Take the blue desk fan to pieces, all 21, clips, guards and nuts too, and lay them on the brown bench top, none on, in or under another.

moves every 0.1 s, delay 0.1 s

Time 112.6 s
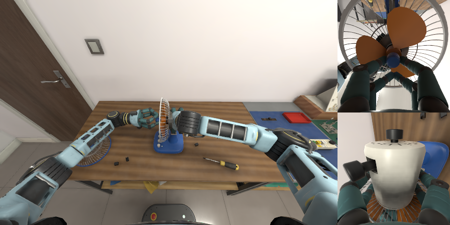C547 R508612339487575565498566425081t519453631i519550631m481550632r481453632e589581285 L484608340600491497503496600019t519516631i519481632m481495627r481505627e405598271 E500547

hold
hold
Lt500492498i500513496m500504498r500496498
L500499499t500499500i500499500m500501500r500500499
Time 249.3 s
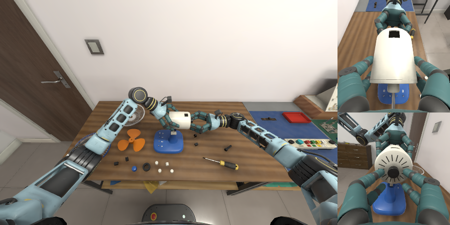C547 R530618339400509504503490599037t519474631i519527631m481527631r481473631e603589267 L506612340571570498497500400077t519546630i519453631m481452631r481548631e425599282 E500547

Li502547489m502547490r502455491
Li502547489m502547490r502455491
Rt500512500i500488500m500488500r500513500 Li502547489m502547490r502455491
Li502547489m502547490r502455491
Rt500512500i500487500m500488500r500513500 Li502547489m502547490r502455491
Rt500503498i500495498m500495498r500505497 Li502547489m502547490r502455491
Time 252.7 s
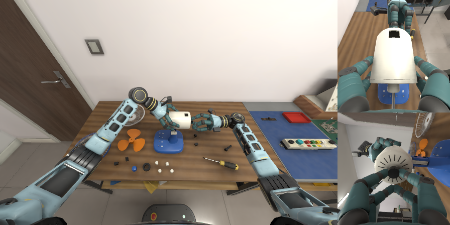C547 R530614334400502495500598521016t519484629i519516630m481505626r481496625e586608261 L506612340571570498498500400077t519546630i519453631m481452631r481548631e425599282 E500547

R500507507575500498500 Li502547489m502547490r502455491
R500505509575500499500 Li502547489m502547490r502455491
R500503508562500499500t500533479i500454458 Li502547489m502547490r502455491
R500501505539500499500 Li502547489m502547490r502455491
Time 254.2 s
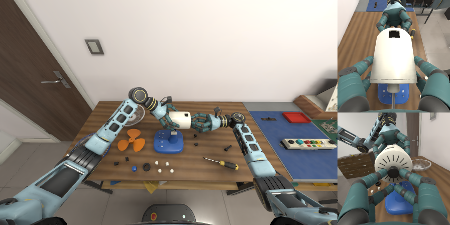C547 R531618338400509502503517598023t519480630i519519630m481509626r481493626e583609261 L506612340571570498498500400077t519546630i519453631m481452631r481548631e425599282 E500547

R497495491438500501500t500498501m500511504r500487504e503498502 Li503547489m503547490r503455491
R498494491432500501500m500508503r500491503 Li503547489m503547490r503455491
R499492492429500502500m500505501 Li503547489m503547490r503455491
R499491494429500502500r500497501 Li503547489m503547490r503455491
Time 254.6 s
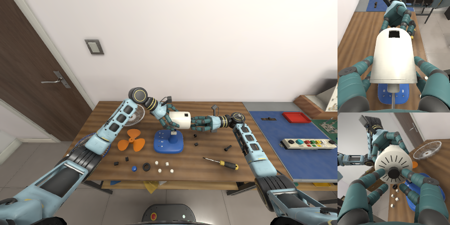C547 R530616336400506498503569572033t519475631i519524631m481521630r481479630e584609261 L506612340571570498498500400077t519546630i519453631m481452631r481548631e425599282 E500547

R499490497429500502500m500502500 Li503547489m503547490r503455491
R499489499429500501500 Li503547489m503547490r503455491
R499490501428499501500 Li503547489m503547490r503455491
R499490502428500502500 Li503547489m503547490r503455491
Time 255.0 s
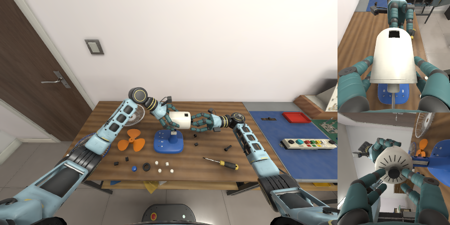C547 R530613334400500495500600499032t519476631i519524631m481524631r481476631e586607261 L506612340571570498498500400077t519546630i519453631m481452631r481548631e425599282 E500547

R500491504428500502500 Li503547489m503547490r503455491
R500492506429500502500 Li503547489m503547490r503455491
R500493508429500501500 Li503547489m503547490r503455491
R499495509429500501500 Li503547489m503547490r503455491
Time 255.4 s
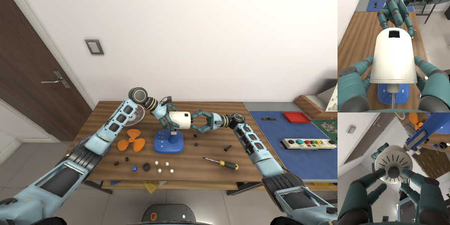C547 R530610336400493498497567426032t519476631i519524631m481524631r481476631e589606261 L506612340571570498498500400077t519546630i519453631m481452631r481548631e425599282 E500547

R499497510429500501500 Li503547489m503547490r503455491
R499499510429500502500e507494502 Li503547489m503547490r503455491
R500502510429500502500 Li503547489m503547490r503455491
R499504509428500502500 Li503547489m503547490r503455491
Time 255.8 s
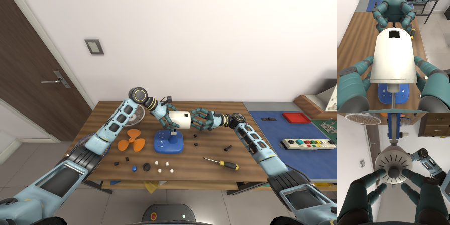C547 R530609339400492503497501400032t519476631i519524631m481524631r481476631e593603261 L506612340571570498498500400077t519546630i519453631m481452631r481548631e425599282 E500547

R499506508428500502500 Li503547489m503547490r503455491
R499507507428500501500 Li503547489m503547490r503455491
R500508505429500501500 Li503547489m503547490r503455491
R500509503429500501500 Li503547489m503547490r503455491
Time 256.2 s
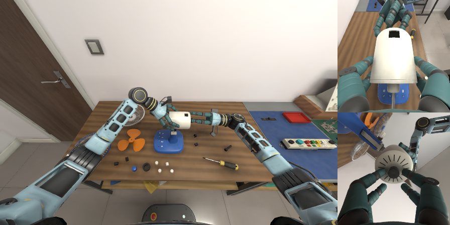C547 R530610342401494510498427431032t519476631i519524631m481524631r481476631e596600262 L506612340571570498498500400077t519546630i519453631m481452631r481548631e425599282 E500547

R500510501429500501500 Li503547489m503547490r503455491
R499511499429500502500 Li503547489m503547490r503455491
R499510497429500502500 Li503547489m503547490r503455491
R499509495429500501500 Li503547489m503547490r503455491
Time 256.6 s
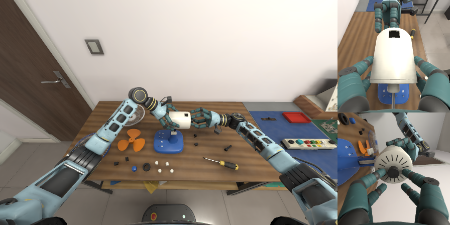C547 R531613343401501512500400507032t519476631i519524631m481524631r481476631e600595264 L506612340571570498498500400077t519546630i519453631m481452631r481548631e425599282 E500547

R499508492428500501500 Li503547489m503547490r503455491
R499506491428500501500 Li503547489m503547490r503455491
R499504490429500501500 Li503547489m503547490r503455491
R499502490433500501500 Li503547489m503547490r503455491
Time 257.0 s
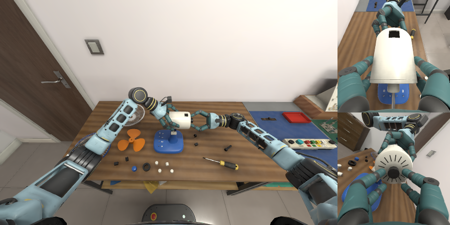C547 R530617341401507508503446584032t519476631i519524631m481524631r481476631e603591266 L506612340571570498498500400077t519546630i519453631m481452631r481548631e425599282 E500547

R499501492452500501500 Li503547489m503547490r503455491
R500500496473500501500 Li503547489m503547490r503455491
R499500498 Li503547489m503547490r503455491
Li503547489m503547490r503455491
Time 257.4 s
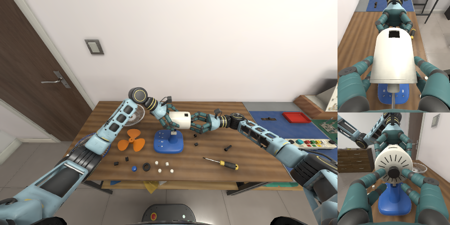C547 R530618339400509503504504600032t519476631i519524631m481524631r481476631e604588267 L506612340571570498498500400077t519546630i519453631m481452631r481548631e425599282 E500547

Li503547489m503547490r503455491
Li503547489m503547490r503455491
Rt500511500i500489500m500489500r500512500 Li503547489m503547490r503455491
Li503547489m503547490r503455491
Rt500511500i500489500m500489500r500511500 Li503547489m503547490r503455491
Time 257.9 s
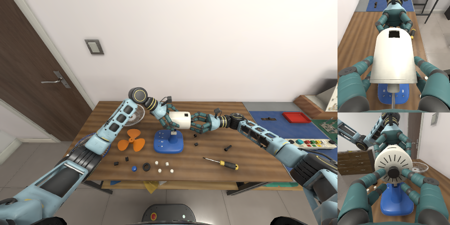C547 R530618339400508503504506600028t519478631i519523631m481522631r481478631e604588267 L506612340571570498498500400077t519546630i519453631m481452631r481548631e425599282 E500547

Rt500506497i500491496m500491496r500509496 Li503547489m503547490r503455491
Rt499520489i500469483m500473484r500527483 Li503547489m503547490r503455491
Rt499532478i500455464m500461467r500539466 Li503547489m503547490r503455491
R499499502513500499500t500533477i500454461m500465468r500535468 Li503547489m503547490r503455491
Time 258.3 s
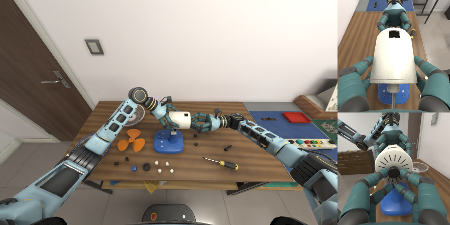C547 R530618339400508503504506600018t519483631i519517631m481507627r481494627e604588267 L506612340571570498498500400077t519546630i519453631m481452631r481548631e425599282 E500547

R500499505537500499500t500534477i500454460m500466468r500534468 Li503547489m503547490r503455491
R500497508559500498500i500454460m500466468e494513495 Li503547489m503547490r503455491
R500495509571500498500 Li503547489m503547490r503455491
R500493509575500498500 Li503547489m503547490r503455491
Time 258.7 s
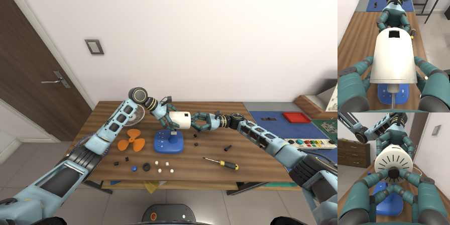C547 R530618340400508505504483599016t518484629i519516630m481505626r481496626e603589266 L506612340571570498498500400077t519546630i519453631m481452631r481548631e425599282 E500547

R500491508576500499500 Li503547489m503547490r503455491
R500490506576500499500 Li503547489m503547490r503455491
R500489503576500499500 Li503547489m503547490r503455491
R500488501577500498500 Li503547489m503547490r503455491
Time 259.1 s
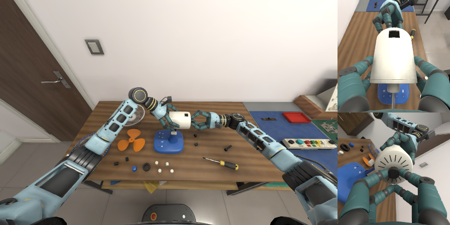C547 R530615343401503511502409542016t518484629i519516630m481505626r481496626e601594264 L506612340571570498498500400077t519546630i519453631m481452631r481548631e425599282 E500547

R500488498577500498500 Li503547489m503547490r503455491
R500489496577500498500 Li503547489m503547490r503455491
R500490493576501498500 Li503547489m503547490r503455491
R500491492576501499500 Li503547489m503547490r503455491
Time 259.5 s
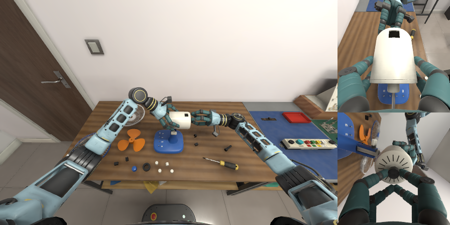C547 R530611343401496511499410456016t518484629i519516630m481505626r481496626e597599262 L506612340571570498498500400077t519546630i519453631m481452631r481548631e425599282 E500547

R500493490576500499500 Li503547489m503547490r503455491
R500495489576500498500 Li503547489m503547490r503455491
R500498488576500498500 Li503547489m503547490r503455491
R500500488577501498500 Lt499467496i503547489m503547490r503455491
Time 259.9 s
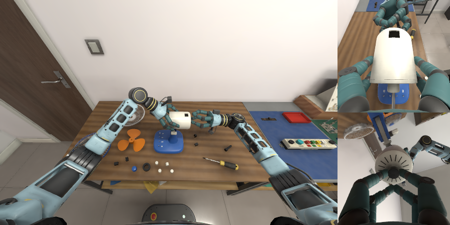C547 R530609340401492506497465406016t518484629i519516630m481505626r481496626e593603262 L506612340571570498498500400077t519546630i519453631m481452631r481548631e425599282 E500547

R500503488577500499500t501533478i499454459 Li503547489m503547490r503455491
R500505490577500499500 Li503547489m503547490r503455491
R500507491576500499500e487508500 Li503547489m503547490r503454491
R500509493576501498500 Li503548489m503548490r503454491
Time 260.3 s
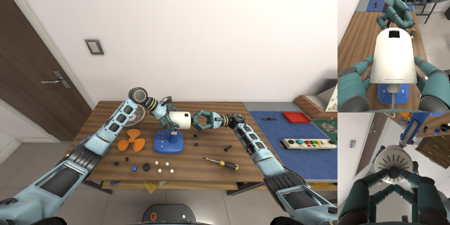C547 R530609336400493498497560420016t520484629i519516630m481505626r481496626e590605261 L506612340571570498498500400077t519546630i519453631m481452631r481548631e425599282 E500547

R500510495576501498500 Li503548488m503548489r503454490
R500511498577500498500 L499502499500501501500i503548488m503548489r503454490
R500511501577500498500 Li503548488m503548489r503454490
R500510503577500499500 Li503548488m503548489r503454490
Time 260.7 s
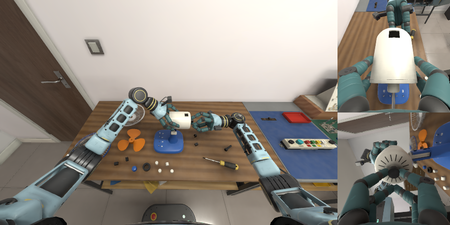C547 R530613334400500495500600495016t520484629i519516630m481505626r481496626e587607261 L506612340571570498498500400077t519546630i519453631m481452631r481548631e425599282 E500547

R500509505577500499500 Li503548489m503548490r503454491
R500508507577500499500 Li503548489m503548490r503454491
R500506509577500499500 Li503548489m503547490r503454491
R501504508563500499500 Li503548488m503548489r503454490
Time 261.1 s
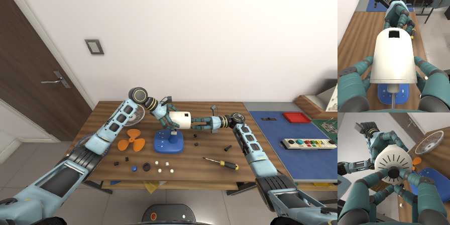C547 R530617336400506497502567574016t520484629i519516630m481505626r481496626e584609260 L506612340571570498498500400077t519546630i519453631m481452631r481548631e425599282 E500547

R500501505540500499500 Li503548488m503548489r503454490
Li503548488m503548489r503454490
Rt498533479 Li503548488m503548489r503454490
Li503548489m503548490r503454491
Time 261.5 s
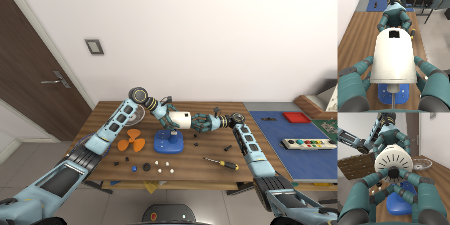C547 R531618338400509502503518598016t520484629i519516630m481505626r481496626e583609260 L506612339571570498498500400077t519546630i519453631m481452631r481548631e425599282 E500547

Li503548489m503547490r503454491
Rt500526486i500461472m500472478r500528478 Li503548489m503547490r503454491
R501500499t501510496i500484493m500489494r500511494 Li503548488m503548489r503454490
Rt501499500i500501500m500501500r500499500 Li503548488m503548489r503454490
R502500499t501497500i500503500m500503500r500497500 Li503548488m503548489r503454490
